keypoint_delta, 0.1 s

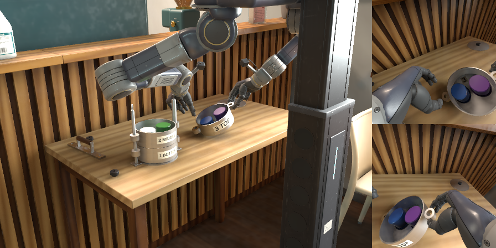R 178 471 1513, -49 87 -9, -23 -2 97, 22, tips 14 28 124, 23 66 126, 6 64 124, -10 43 56, -22 41 51. L -1 468 1431, 38 89 24, 55 -1 -84, 44, tips 15 -17 124, 24 -76 125, 6 -77 125, -10 -40 66, -22 -39 59. Base. Camera 579, -1 34 94, 100 2 0

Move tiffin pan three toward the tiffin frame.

R494498494495499515501499487t504519494i498488497m500494498r500500500l501500501 L492499492503499498498499506t500500500i500500500m500500500r500500500l500500500 B500500500
